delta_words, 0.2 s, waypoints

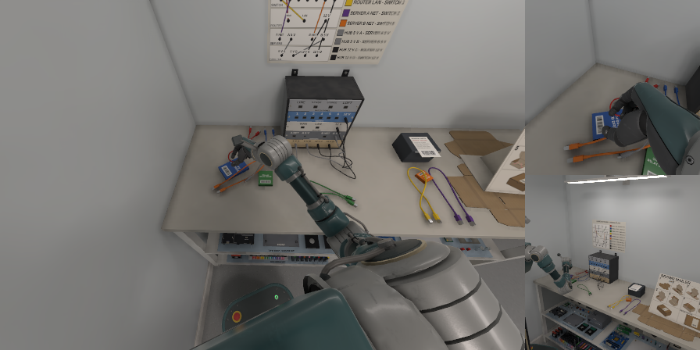R -105 520 435, -59 81 -3, -12 -4 99, 10, tips 15 29 125, 15 64 125, 6 44 75, -10 40 66, -22 39 59. Base. Camera 633, 0 82 58, 100 0 0

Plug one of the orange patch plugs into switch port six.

R left 11 down 8 near 15 tipnear 1 ccw 9 tipleft 1 open 1t500500500i500501500m500500500r500500500l500500500
